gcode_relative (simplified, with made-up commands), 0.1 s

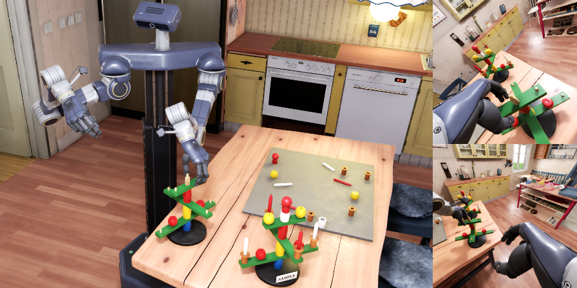R 460 -303 362, 0 58 -82, 100 0 0, 46, tips 15 16 125, 23 77 126, 6 78 126, -10 40 66, -21 39 59. L 628 12 222, 6 -7 -100, -84 -55 -1, 38, tips 14 -20 124, 24 -73 125, 6 -74 125, -10 -40 64, -21 -39 57. Base. Camera 1934 -281 1063, -85 24 -46, 25 97 4

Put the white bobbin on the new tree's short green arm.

T1 G91 G1 X0.0 Y0.0 Z0.0 A0.0 B0.0 C0.0 S46.2
T2 G91 G1 X0.6 Y3.7 Z13.2 A-0.3 B-0.3 C-0.5 S44.3
